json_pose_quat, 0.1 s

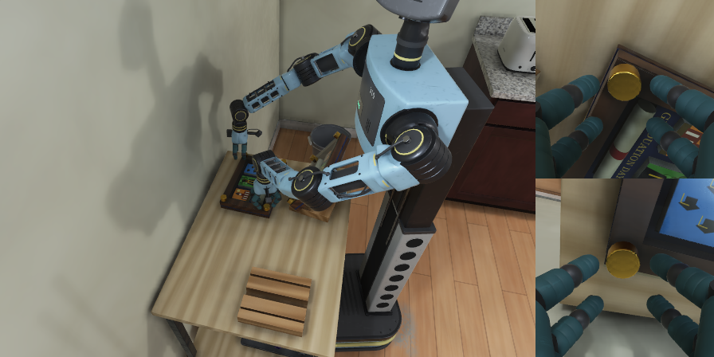R 499 -372 63, 5 0 -100, 4 100 0, 36, tips 18 -26 131, 19 26 131, -19 26 131, -19 -25 131. L 394 -95 63, 0 -5 -100, 99 12 0, 36, tips 19 26 131, 19 -26 131, -19 -26 131, -19 26 131. Base. Camera 386 748 1089, 0 -68 -73, -100 2 -2
{"right": {"position": [0.499, -0.372, 0.063], "rotation": [0.027, 0.022, 0.999, 0.000], "gripper": 0.036, "thumb": [0.018, -0.026, 0.131], "index": [0.019, 0.026, 0.131], "middle": [-0.019, 0.026, 0.131], "ring": [-0.019, -0.025, 0.131]}, "left": {"position": [0.394, -0.095, 0.063], "rotation": [0.017, 0.661, 0.750, -0.016], "gripper": 0.036, "thumb": [0.019, 0.026, 0.131], "index": [0.019, -0.026, 0.131], "middle": [-0.019, -0.026, 0.131], "ring": [-0.019, 0.026, 0.131]}, "base": [0.000, 0.000, 0.000]}

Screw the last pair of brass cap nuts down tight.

{"right": {"position": [0.494, -0.360, 0.063], "rotation": [0.024, -0.338, 0.941, 0.011], "thumb": [0.018, -0.027, 0.131], "ring": [-0.019, -0.026, 0.131]}, "left": {"position": [0.405, -0.090, 0.062], "rotation": [0.025, 0.353, 0.935, -0.010], "thumb": [0.019, 0.027, 0.131], "ring": [-0.019, 0.025, 0.131]}}
